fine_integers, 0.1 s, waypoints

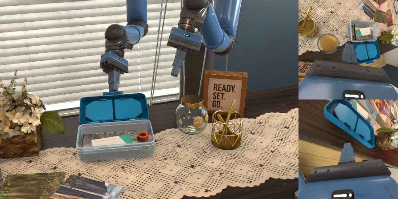R 527 -43 838, 66 37 -65, 75 -30 59, 0. L 551 203 951, 57 -3 -82, 35 -89 29, 0. Camera 1434 624 1331, -78 -45 -43, -49 87 -2
52685,-4266,83771,20756,17513,12329,0,55130,20316,95085,27670,6465,8613,0

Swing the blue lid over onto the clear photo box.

53918,-3550,79881,19600,18042,13149,128,55159,20278,95039,27677,6502,8618,0
